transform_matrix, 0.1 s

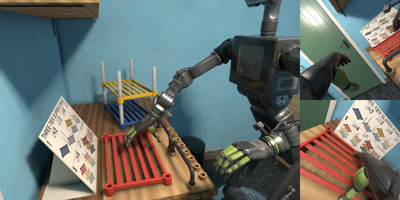R 602 11 83, 1 -1 -100, 100 -2 1, 96, tips 15 -27 115, 21 120 116, 4 120 116, -13 121 113, -28 116 93. L 410 360 162, 57 1 -82, -82 0 -57, 76, tips 15 -1 125, 21 -92 126, 4 -92 126, -13 -93 121, -27 -93 108. Base. Camera 765 827 591, -22 -92 -34, -97 24 -2
right matrix: 0.016 1.000 0.007 0.602 1.000 -0.016 -0.007 0.011 -0.007 0.007 -1.000 0.083; gripper: 0.096; thumb: 0.015 -0.027 0.115; index: 0.021 0.120 0.116; middle: 0.004 0.120 0.116; ring: -0.013 0.121 0.113; little: -0.028 0.116 0.093
left matrix: 0.005 -0.824 0.566 0.410 -1.000 -0.001 0.007 0.360 -0.006 -0.566 -0.824 0.162; gripper: 0.076; thumb: 0.015 -0.001 0.125; index: 0.021 -0.092 0.126; middle: 0.004 -0.092 0.126; ring: -0.013 -0.093 0.121; little: -0.027 -0.093 0.108
base: 0.000 0.000 0.000

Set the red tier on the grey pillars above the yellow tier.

right matrix: 0.017 1.000 0.010 0.603 1.000 -0.017 -0.005 0.011 -0.005 0.010 -1.000 0.073; thumb: 0.015 -0.026 0.114; middle: 0.004 0.120 0.117; little: -0.029 0.117 0.093
left matrix: 0.005 -0.824 0.567 0.410 -1.000 0.000 0.008 0.360 -0.007 -0.567 -0.824 0.162; middle: 0.004 -0.093 0.126; little: -0.028 -0.094 0.108
